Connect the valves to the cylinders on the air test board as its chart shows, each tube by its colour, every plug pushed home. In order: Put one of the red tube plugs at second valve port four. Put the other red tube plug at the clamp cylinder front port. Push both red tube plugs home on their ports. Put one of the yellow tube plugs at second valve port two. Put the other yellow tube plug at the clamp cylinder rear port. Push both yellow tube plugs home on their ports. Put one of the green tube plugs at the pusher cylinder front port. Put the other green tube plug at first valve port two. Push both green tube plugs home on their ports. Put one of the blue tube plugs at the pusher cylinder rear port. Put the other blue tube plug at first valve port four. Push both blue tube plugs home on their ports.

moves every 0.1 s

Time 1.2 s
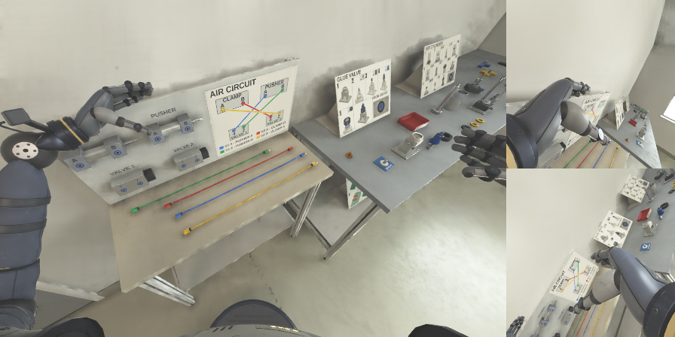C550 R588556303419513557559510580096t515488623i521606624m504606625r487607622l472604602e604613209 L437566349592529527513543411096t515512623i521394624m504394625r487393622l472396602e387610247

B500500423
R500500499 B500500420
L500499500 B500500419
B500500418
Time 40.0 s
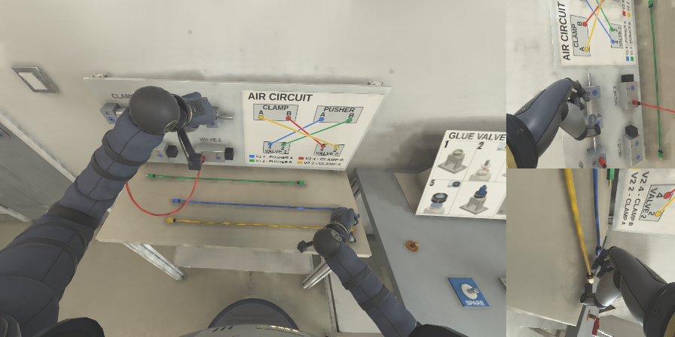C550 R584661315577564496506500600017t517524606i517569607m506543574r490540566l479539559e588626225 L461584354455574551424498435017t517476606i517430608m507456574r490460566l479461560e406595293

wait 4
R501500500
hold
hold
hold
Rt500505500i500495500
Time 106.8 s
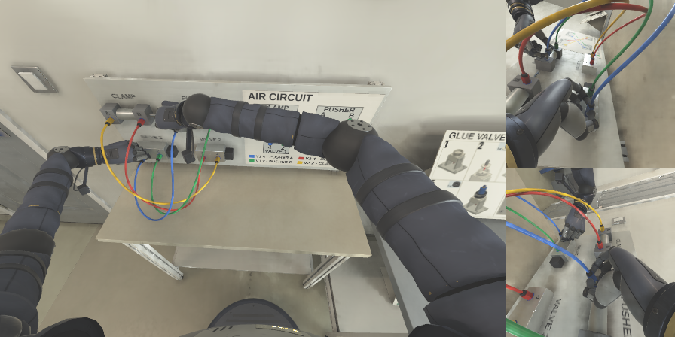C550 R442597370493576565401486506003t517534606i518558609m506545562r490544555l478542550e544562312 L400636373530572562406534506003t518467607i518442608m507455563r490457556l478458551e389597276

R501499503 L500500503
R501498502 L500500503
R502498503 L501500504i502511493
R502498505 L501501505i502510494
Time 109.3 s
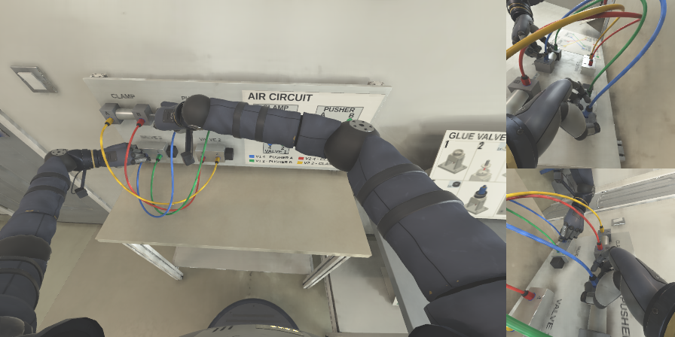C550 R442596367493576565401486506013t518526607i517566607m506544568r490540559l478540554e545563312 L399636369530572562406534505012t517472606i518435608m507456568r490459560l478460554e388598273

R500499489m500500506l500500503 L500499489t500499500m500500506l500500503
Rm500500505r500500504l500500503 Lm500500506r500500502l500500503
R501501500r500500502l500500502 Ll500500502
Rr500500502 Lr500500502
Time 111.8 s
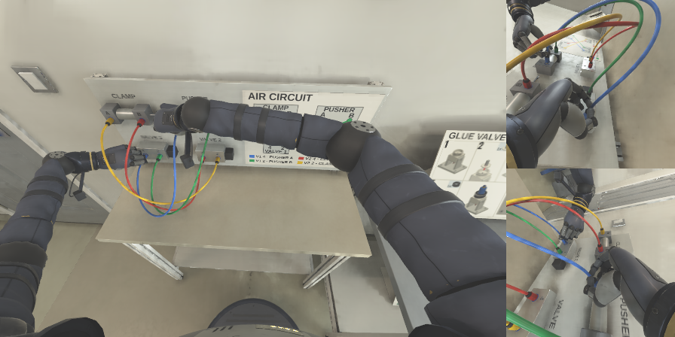C550 R442597366493576565401486506000t518538606i519552607m506543570r490540563l479539557e546563313 L399636368530572562406534505000t518463606i519448608m507456569r490460561l479461555e387599270

R501499506m500500497r500500497 L501499507m500500497r500500497l500500498
R501500510m500500497r500500497l500500498 L501499510m500500497l500500498
R501501513m500500497r500500497l500500498 L501500513m500500497r500499497l500500498
R502501516m500500497l500500498 L502501516i505520485m500500497l500499498
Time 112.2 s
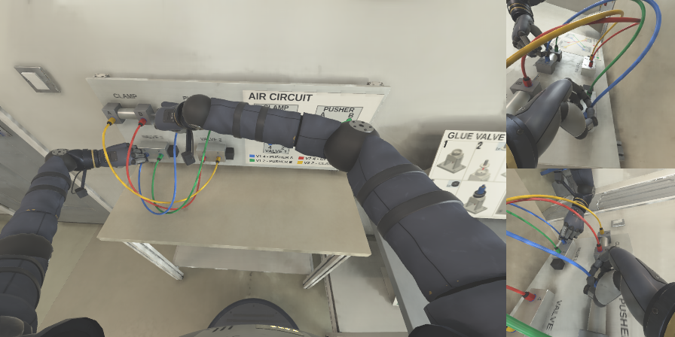C550 R442596369493576565401486506000t518538605i519552607m506544567r490540559l479540554e545563314 L399636372530572562406534506000t518463605i519448607m507456565r490460558l479460553e389598275

R503502518m500500497r500501497l500501498 L502501518m500500497
R503503519 L501502518m500499498r500499499l500499499
R503503519m500501498l500501499 L501502517l500499499
Rr500501499l500501499 Lr499499499
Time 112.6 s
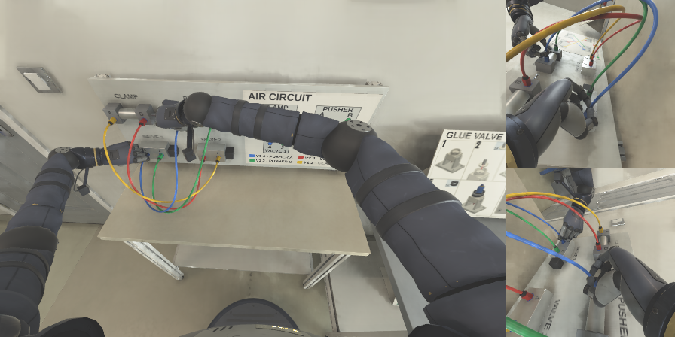C550 R442596372493576565401486506000t519538605i519552606m506544564r490540557l479541552e544563315 L399636374530572562406534506000t518463605i519448606m507455563r490459557l478459551e390597280

L501502517r499499499
Rm500501499r499501499l500501499 Lr499499499l500499500
Rr499502499 L500502517t502479488r500499499
Li504519487
hold
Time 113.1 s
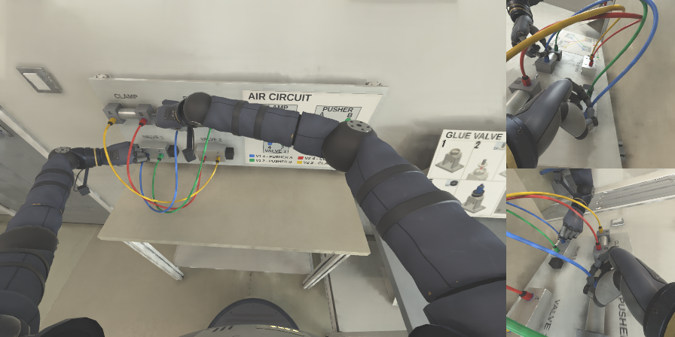C550 R442596371493576565401486506000t519538605i519552606m506545563r490543556l478542551e544563315 L399636374530572562406534506000t518463605i520448606m507455563r490457556l478458551e390597280

R503504514 L501501514
R503503506 L500500506
R502502499e506496501 L500500499
R502501495 L501500496i504520486
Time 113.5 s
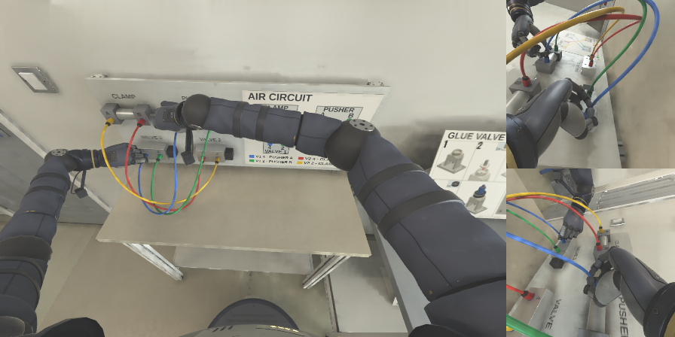C550 R442596367493576565401486506000t518538606i519552607m506545562r490543556l478542551e545562313 L399636370530572563406534505000t518463605i519448607m507455563r490457556l478458551e389598273

R501500493 L500499494
R500500494 L500499495t503479486
R499500495i505480485 L500499496t503479486
R499500495500499500500t503521485
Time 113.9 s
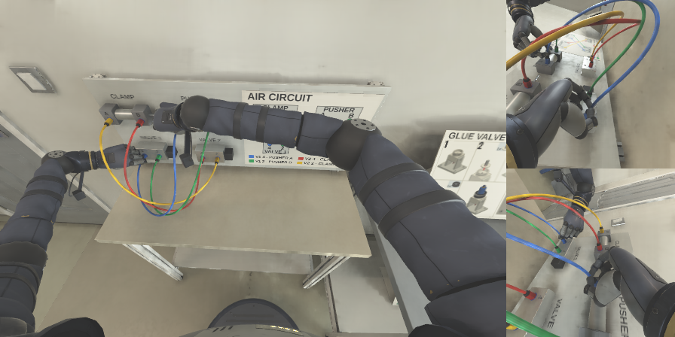C550 R442596366493576565401486507000t518539606i519552607m506545562r490543556l478542551e546562312 L399636368530572563406534505000t518463606i519449608m507455563r490457556l478458551e387599269

L499500497t503478485i505520483
hold
hold
R499499499 L500499500
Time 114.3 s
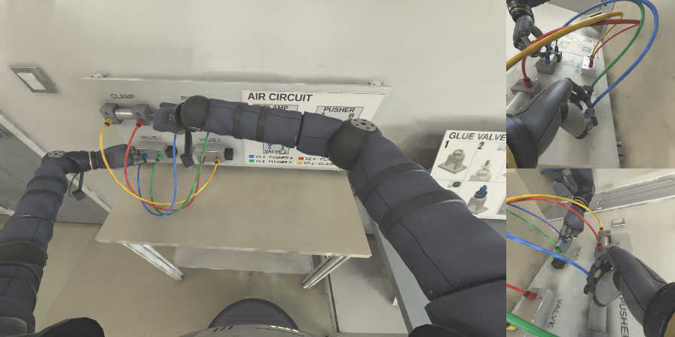C550 R442596366493576565401486506000t518539606i519552608m506545562r490543556l478542551e546562312 L399636368530572562406534505000t518463607i519449608m507455563r490457556l478458551e387599270

R500499502t501512492i502490492m500500502r500499502l500499501 L501499503t502487491i503511490m500500502r500501502l500501501
R500499502t499495500i499509499m500498506r500499503l501499503 L501499503t500504499i499491498m499501507r500502506l501502505
R500499501t497481501i497523500m500497509r500498508l501498507 L500499503t497518501i497478500m499501506r500503507
R501495499t497477501i496525500m500498508r500499505l500499505 L500496502t497520502i497478500m500501508r500501507
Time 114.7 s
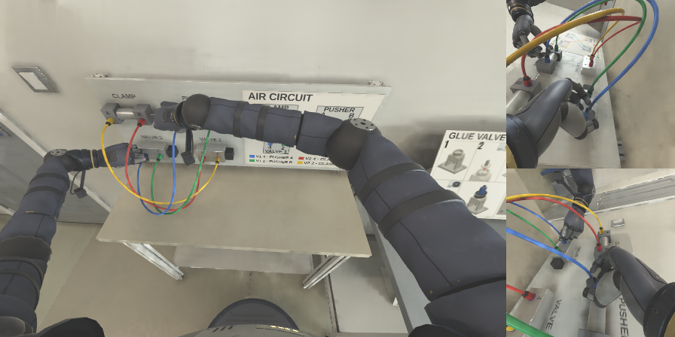C550 R442596367493576565401486506011t516528607i518567607m506543570r490541561l479540556e546562313 L399636370530572562406534506011t517472607i517435608m506456569r490460562l479460555e388598272

R503490494t497481500i497518500m500500506 L499493498t498517501i498480500m500500505l500500502
R503483486t500493499i499506500r500500502l500500502 L496489492i499492499m500500504r500499503l500500502
R505478479500501500500e509484503 L493487487i500497500r500500502e487496485
R513476473500502499500r500500502e517480503 L485488485500498500500m500500501l500500502
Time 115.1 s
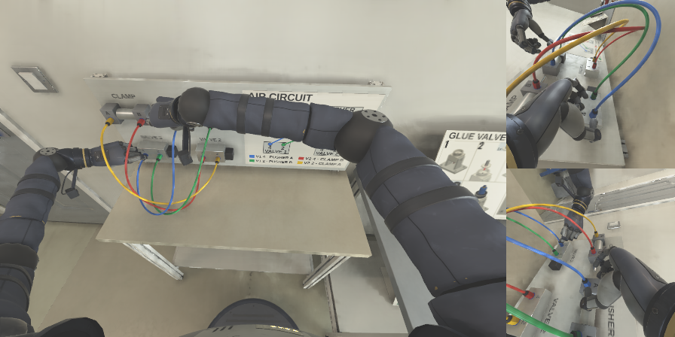C550 R444588360494576565401486506029t516517607i516578607m506543574r490541564l478540558e548558313 L396631366529572563406534505029t516483607i516422607m506456574r490460566l478460558e385597269

R524478473500503498500i500499500r500500502l501500501 L476491486500495500500
R535486479499505498500 L470492487500494499500i500501500
R544495485499508497500 L467492488500493500500l501501501
R549501490499509496500l500499501 L466492488500493501500
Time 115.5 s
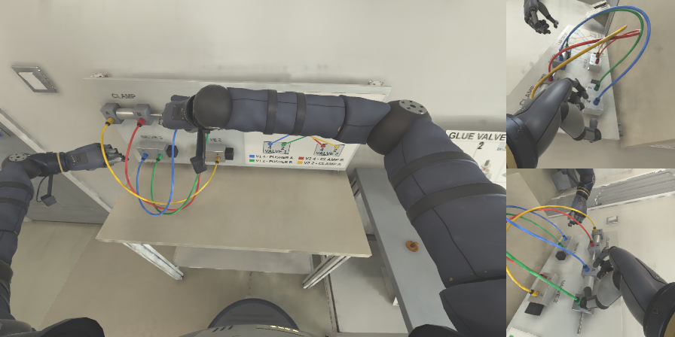C550 R460583352502576565402489515028t516517607i516577607m506543574r490541566l479540559e561553314 L383628361523572565406534496029t516484607i516423607m506456574r490460566l479460559e380595262

R549503492498509496500 L466492487500493501500
R549504492498509496500e535495495 L467491486500493503500
R549504492499509496500 L470489484499493505500e486488479
R547503492499509496500 L477487484499494507500
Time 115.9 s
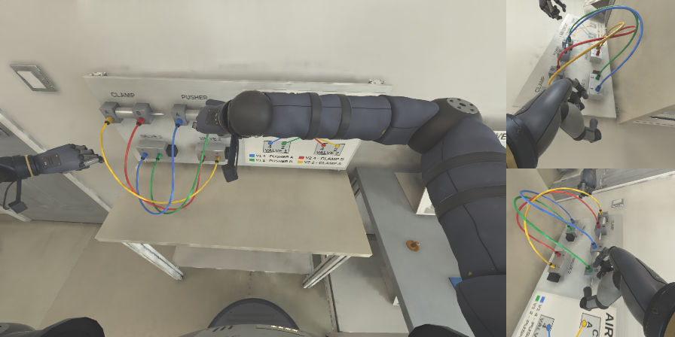C550 R482584348514577563404495528028t516517607i516577607m506543574r490541566l478539560e577552311 L368623355513574566405529486029t516484607i516423607m506456574r490460566l479461559e374592254

R545502493499508497500 L483487485499495509500
R540504493499507497500 L489490487498497509500
R534503495499507497500 L492490490499498507500
R526502497499505497500 L493493492499498505500
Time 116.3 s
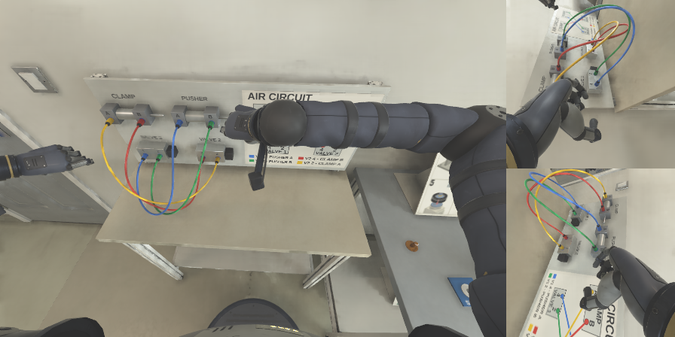C550 R498586345523576560407499538028t516517607i516577607m506543574r490541566l478539560e589552307 L363619349501575566403517481029t516484607i516423607m506456574r490460566l479461559e369586246

R518501497499503498500 L495496494499499504500
R509500498499502499500 L497497497
L499499499500500501500
L500500500
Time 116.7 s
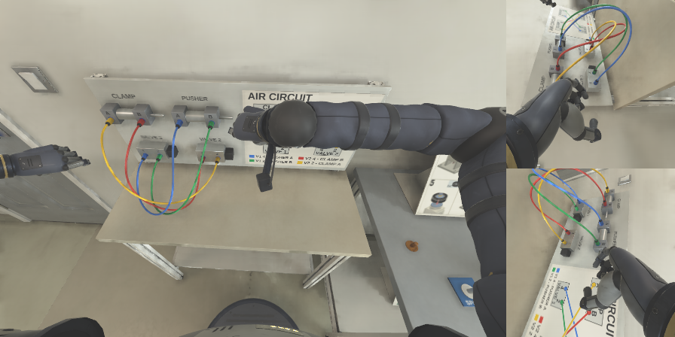C550 R502586345526577559408500540028t516517607i516577607m506543574r490541566l478539560e592551306 L362618348498576565403514480029t516484607i516423607m506456574r490460566l479461559e368584244

hold
R500500500
hold
hold
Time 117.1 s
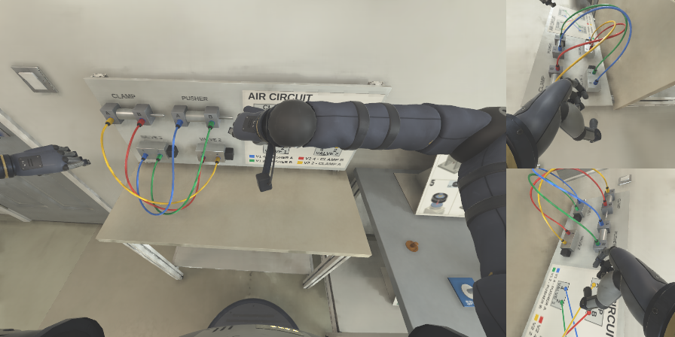C550 R502586345526577559408500540028t516517607i516577607m506543574r490541566l478539560e592551306 L362618348498576565403514480029t516484607i516423607m506456574r490460566l479461559e368584243

hold
hold
hold
hold
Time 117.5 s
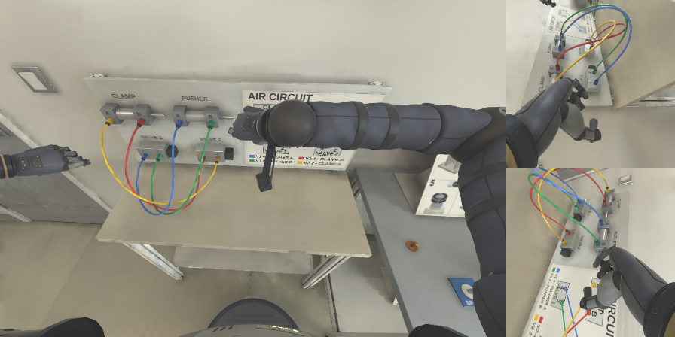C550 R502586345526577559408500540028t516517607i516577607m506543574r490541566l478539560e592551306 L362618348498576565403514480029t516484607i516423607m506456574r490460566l479461559e369584243

done
